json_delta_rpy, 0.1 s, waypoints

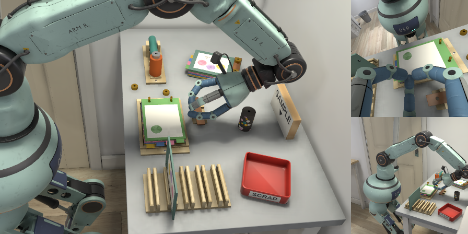R 380 -3 889, -84 -1 -54, 40 66 -64, 9, tips 0 -12 132, 11 6 133, -11 6 146. Base. Camera 199 -667 1558, 15 68 -72, 99 -14 7

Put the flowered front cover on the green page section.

{"arm": {"position": {"x": -2.5, "y": -3.7, "z": 4.0}, "rotation": {"roll": 0.7, "pitch": -2.4, "yaw": 0.5}, "thumb": {"thumb_x": 0.0, "thumb_y": 0.0, "thumb_z": -0.2}, "index": {"index_x": -0.4, "index_y": -0.3, "index_z": -0.3}, "middle": {"middle_x": 0.0, "middle_y": 0.0, "middle_z": -8.0}}, "base": {"forward": -0.6, "left": -0.3, "turn_left": 0.0}}
